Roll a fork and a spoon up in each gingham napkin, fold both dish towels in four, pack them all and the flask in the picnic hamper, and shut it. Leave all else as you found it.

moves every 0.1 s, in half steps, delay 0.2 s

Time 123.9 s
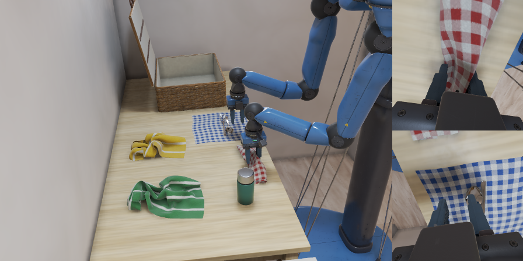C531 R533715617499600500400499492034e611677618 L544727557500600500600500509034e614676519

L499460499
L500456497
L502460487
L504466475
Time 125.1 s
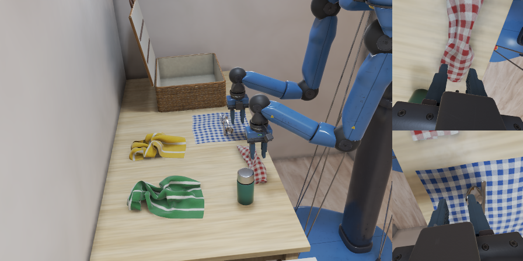C531 R533715617499600500400499492034e611677618 L546712543500600500600500509034e617677515

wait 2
B500497500
B501489500
B503477499
B504465499
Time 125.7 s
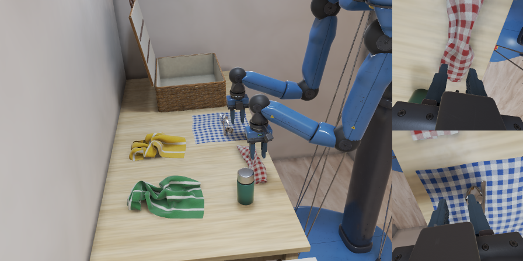C531 R533714618499600500400499492034e610677620 L546712544500600500600500509034e617677517

B504456499
B505449499
B505446499
B505446499
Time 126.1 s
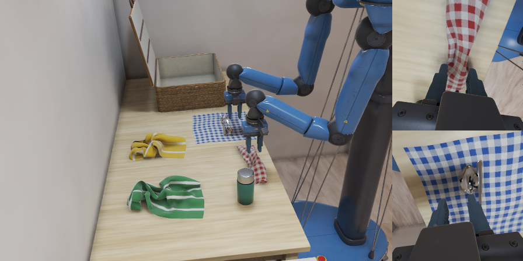C531 R530715635499600500400499492034e607677638 L543712560500600500600500508034e613677536

B505449499
B505454499
B504462499
B503472499
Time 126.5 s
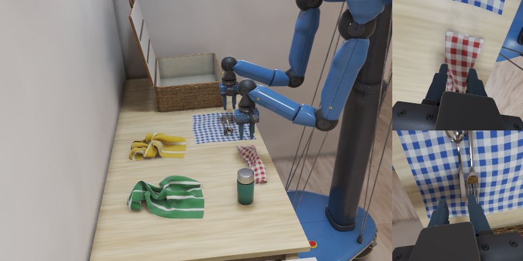C531 R527715656499600500400499492034e604677655 L539712582500600500600500508034e610677553

B501484499
hold
hold
hold
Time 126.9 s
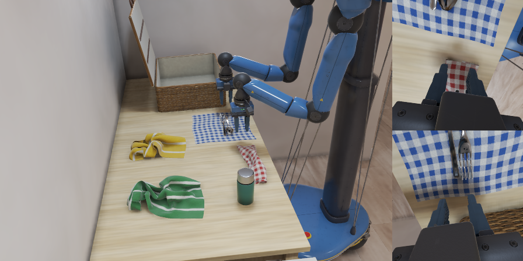C531 R524715670500600499400500493034e602677668 L536712596500600499600500508034e607677566

hold
hold
hold
R501500501
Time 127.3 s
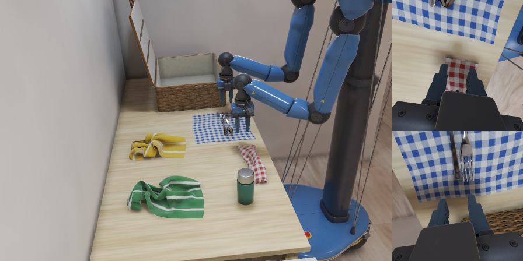C531 R525714668499600500400499493034e602677668 L537712594500600500600500508034e607677566

hold
hold
hold
R501500499500508500500 L501500501
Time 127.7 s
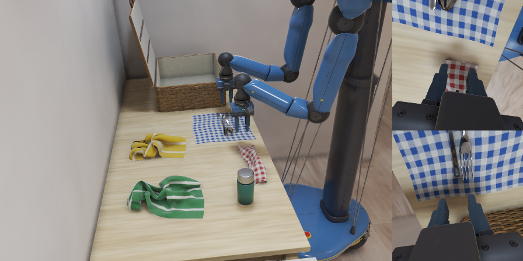C531 R524715669499600500400499493034e602677668 L536712595500600500600500508034e607677566

R504500496500518500500 L501500504
R507500493500528500500 L504500504
R509500492500534500500 L506500503
R509498492500538500500 L506500503
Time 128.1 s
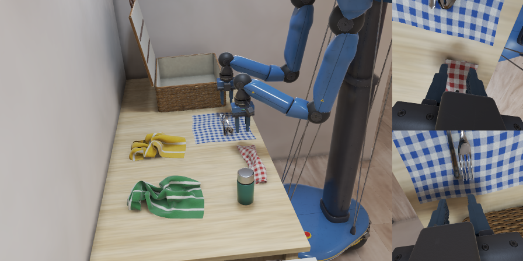C531 R525715668499600500400499499034e602677668 L537712595500600500600500508034e607677566

R507498490500538500500 L504500504
R507500490500536500500 L504500507500498500500
R509500492500536500500 L504502507
R510500493499538499500 L505502506
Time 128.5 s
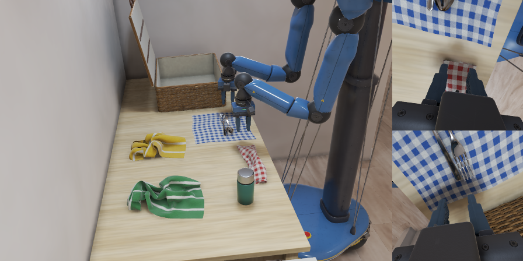C531 R527714666499600500404499527034e604678668 L538712596500600500600500508034e608677566

R510500493499538499500 L505502506
R509500495500536500500 L505500506
R509500495500536500500 L507500507
R509500495500536500500 L507502507
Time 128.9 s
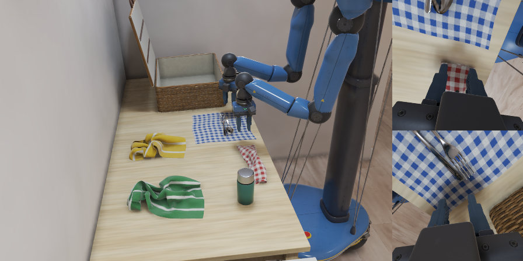C531 R529715665500600500415500553034e606678668 L539713597500600500600500509034e608677566

R509500495500536500500 L505502509
R510500496500538500500 L505502509
R510500496500538500500 L507502510
R509502498500536500500 L507502510
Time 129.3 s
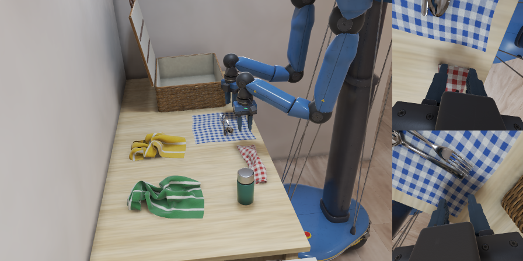C531 R531715663500600500433500575034e608678668 L540713599500600500600500509034e609677566

R509502498500536500500 L507502510
R509500498500536500500 L507504510
R509502498500536500500 L507504513
R510502496500538500500 L507504513
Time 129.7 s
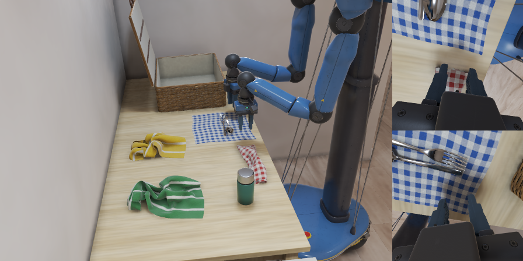C531 R533715663500600500461500592034e610678668 L541714601500600500600500509034e610677566

R510502496500538500500 L505502512
R509502498500536500500 L507502510
R509502498500536500500 L505504512
R507502496500536500500 L505504512
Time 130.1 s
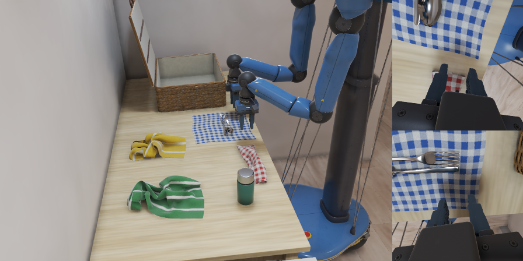C531 R535716662500600500489500599034e612678668 L543715604500600500600500509034e610677566

R507504496500536500500 L505504512
R509504498500538500500 L505504512
R509504498500538500500 L505506512
R509504498499536501500 L502506511
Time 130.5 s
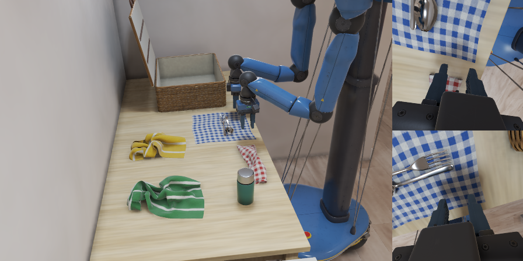C531 R536716661500600501513499599034e613678668 L544716606500600500600500509034e610677567

R509504498499536501500 L502506511
R507504499500536500500 L505506512
R506506497500536500500 L505506512
R507508496500538500500 L505506512
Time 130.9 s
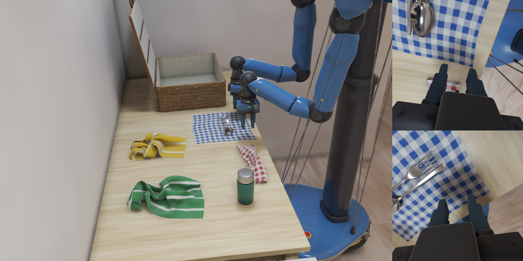C531 R538717661500600500541500591034e616678669 L545717609500600500600500509034e610677567

R509508498500538500500 L502508511
R507506499500536500500 L502508511
R507506499500536500500 L505508512
R509508498500536500500 L504508510
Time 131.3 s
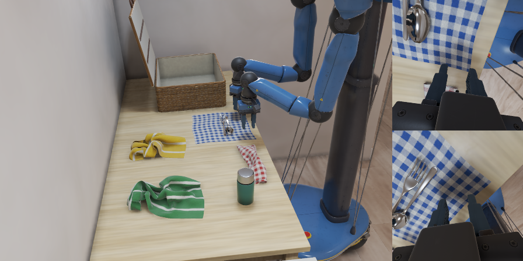C531 R540719660500600500565500576034e617678669 L545719611500600500600500509034e610677568

R507508496500538500500 L504510510
R506510497500538500500 L502510511
R507510499500536500500 L504510510
R507512499500536500500 L502512509
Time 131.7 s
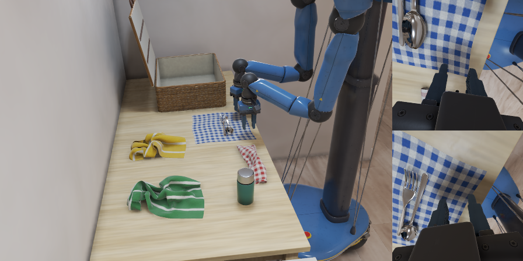C531 R541721660500600500584500554034e619677669 L546721614500600500600500509034e610677568

R506512500500536500500 L502514509
R506512500499534501500 L502512509
R504512499499530501500 L502510509
R504510499500524500500 L503508506
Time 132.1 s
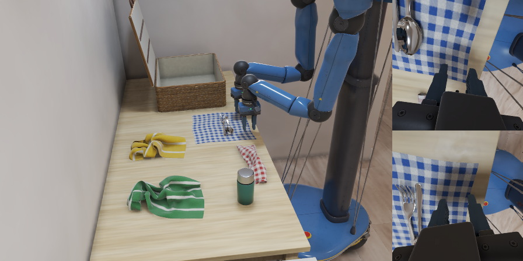C531 R543723660500600501596500529034e621677669 L547724616500600500600500509034e610677568

R504506499500518500500 L501506504
hold
R500500500500502500500
hold
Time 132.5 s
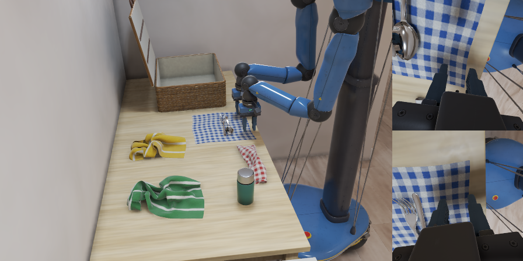C531 R544725659500600500600500510034e622677670 L547726617500600500600500509034e610677569

R500500500
R500502500 L500502500
R500510500 L499510501
R500520503 L496520501
R500524503 L496524501
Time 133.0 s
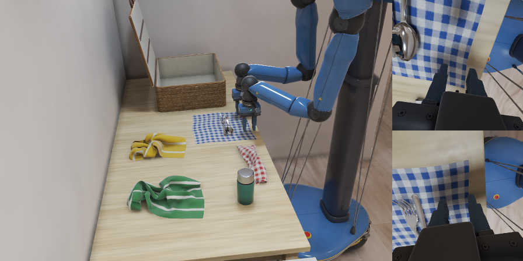C531 R544726659500600500600500509034e622677670 L547726617500600500600500509034e610677569

R499522501 L496522501
R500514500 L499512501
L499504501
hold
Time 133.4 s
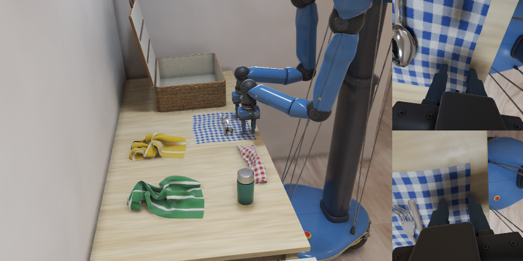C531 R543731660500600500600500509034e623677670 L546731618500600500600500509034e609677569

R500498500
hold
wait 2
R497500500
hold
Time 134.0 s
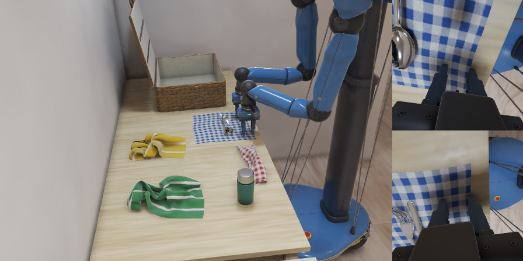C531 R543731660500600500600500509034e623677670 L546731618500600500600500509034e609677569

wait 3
R500502500 L500502500
R500504500 L500504500
R500506500
hold
hold
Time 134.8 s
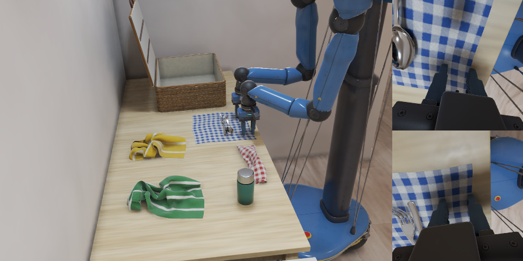C531 R543731660500600500600500509034e622677669 L546731618500600500600500509034e609677569

R500506500500500500497 L500504500500500500497
hold
hold
R500504500 L500504500500500500497
R500504500500500500497
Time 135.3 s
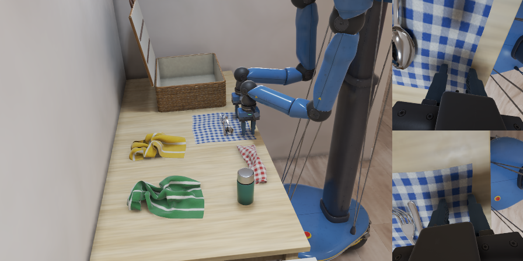C531 R543731660500600500600500509034e622677669 L546731618500600500600500509032e609677569

L500506500500500500497
R500506500500500500497
L500504500500500500497
R500506500500500500497
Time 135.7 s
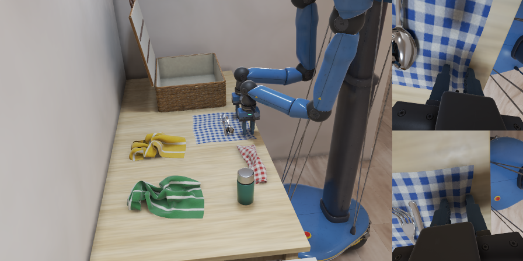C531 R543731660500600500600500509029e622677669 L546731618500600500600500509027e609677569

L499504499500500500497
R500504500500500500497
L500506500500500500497
R500506500500500500497
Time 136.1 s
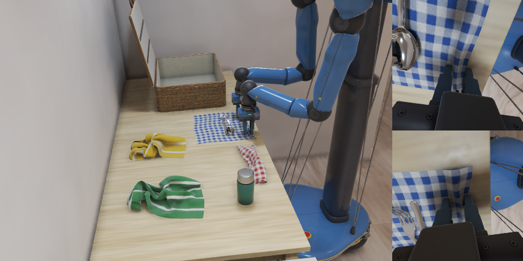C531 R543731660500600500600500509024e622677669 L546731618500600500600500509021e609677569

L499504499500500500497
R500506500500500500497
L500504500500500500497
R500504500500500500497
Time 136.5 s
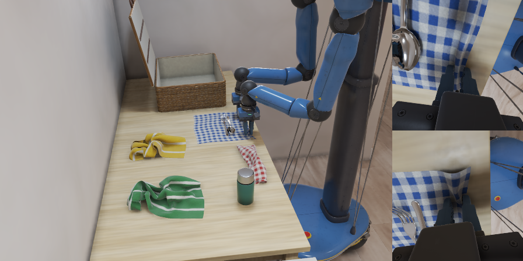C531 R543731660500600500600500509018e622677669 L546731618500600500600500509016e609677569

L500506500500500500497
R500506500500500500497
L500506500500500500497
R499506501500500500497
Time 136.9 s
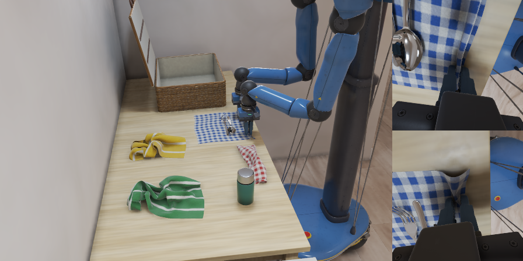C531 R543731660500600500600500509011e622677669 L546731618500600500600500509010e609677569

L499504499
R500506500500500500497
L499506499
R501504501
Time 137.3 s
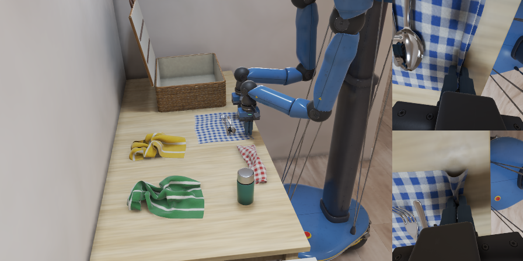C531 R543731660500600500600500509007e622677669 L546731618500600500600500509008e609677569

hold
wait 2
R499496501500500497497 L499496499500500500497
R499484501 L496486498
R493472501 L492474500
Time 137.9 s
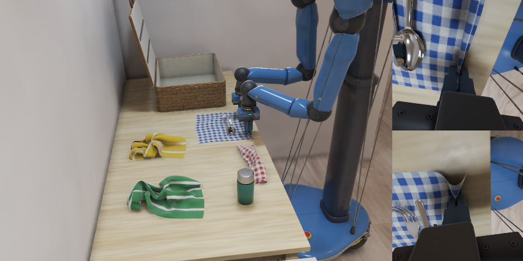C531 R543731660500600500600500509002e622677669 L546731618500600500600500509008e609677569

R490466501500502500504 L489466500497498500500
R486466499500502497500 L485466498497498497500
R479468498500500494500 L482470498500500494500
R472474499502500493500 L476476498502500493500
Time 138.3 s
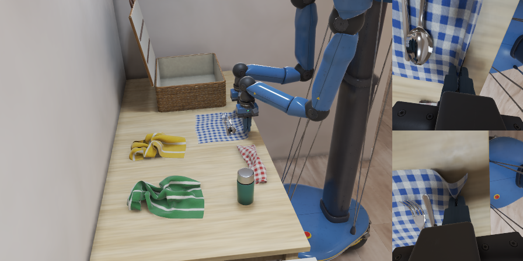C531 R541725660501600500600499508002e620677669 L544725618500600500600500509007e608677570

R468482497502500493500 L470484497500500494500
R465490497500500494500 L466492496499500496500
R462498497 L466498496500500497500
R462502497501500499500 L466500496
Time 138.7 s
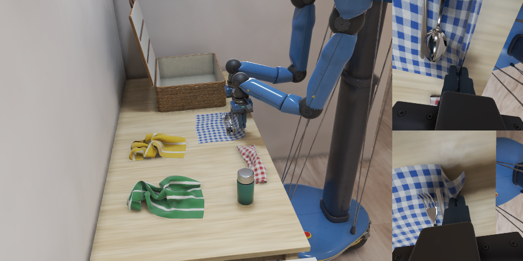C531 R535720659506600500599494508002e611678668 L538721617505600500599495509007e602675573

R463504496 L468502497
R468510497501500504500 L470508497498500504500
R472514499500500508500 L473512497498500507500
R477514499498500510500 L479514498500500508500
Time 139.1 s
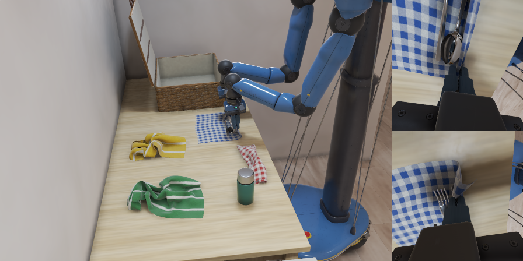C531 R527721658507600501599493508002e601677667 L531721616505600500599495509007e596673575

R485512498498500507500 L487512498500500508500
R493508498 L496506498
R497502500500500503500 L499502499
hold
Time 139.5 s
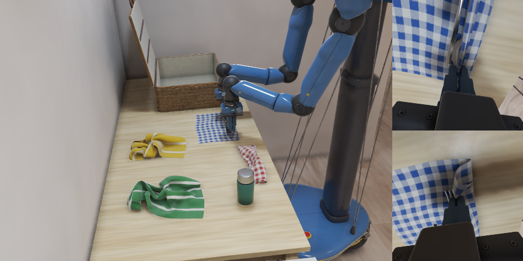C531 R522724658501600500600499508002e600677667 L527724616500600500600500509007e595673576

L500500500
hold
R501500501500500500520 L500500500500500500515
hold
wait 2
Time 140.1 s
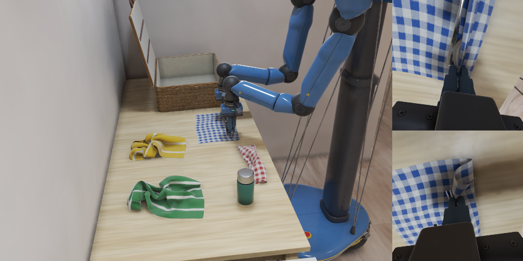C531 R522724658501600500600500508002e601677667 L527724616500600500600500509007e595673575

hold
hold
R500500500501500501500
R500502500501500510500 L501502501498502510500
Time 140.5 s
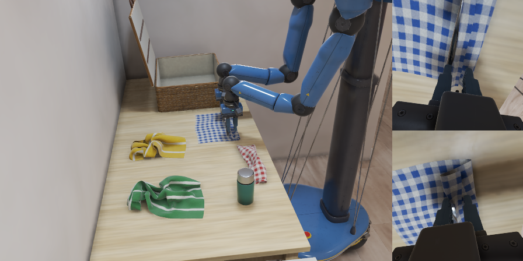C531 R522724658501600500600500508022e601677667 L527724616500600500600500509022e595673575

R501506499498498518500 L501508501498502518500
R503508497499498523500 L503508500499500523500
R501508499499500523500 L503506500499500523500
R500506500499500514500 L500504500
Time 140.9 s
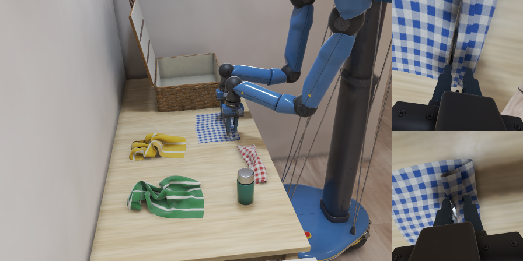C531 R522725658494600500599506509022e605678667 L527725616493600499599507509022e598674574

hold
hold
hold
hold
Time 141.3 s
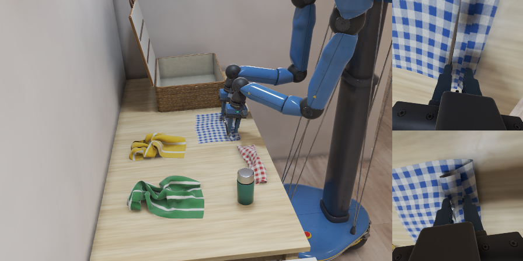C531 R522726658483598499598517509022e611678668 L527726616483599499598517509022e603675572

R503498500
L503500500
L503500500
hold
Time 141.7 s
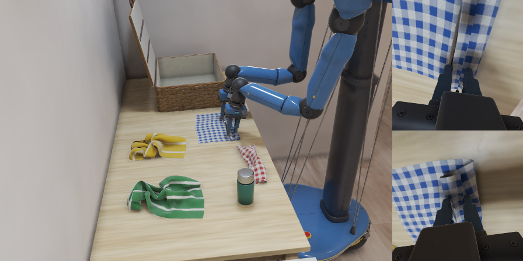C531 R522726658483599499598517509022e611678668 L527726616483599499598517508022e603675572

hold
hold
hold
R494500500 L494500500
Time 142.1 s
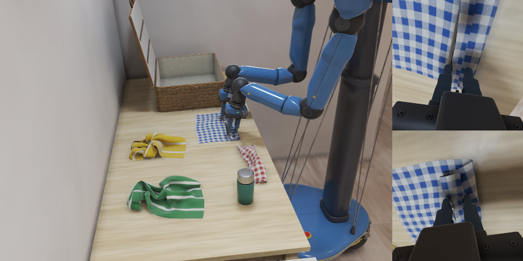C531 R522726658483599499598517509022e611678668 L527726616483599499598517508022e603675572

R487500498499500501500 L489500500
R482500498 L482498498
R479498498 L476500498500500503500
R476498498 L475500499
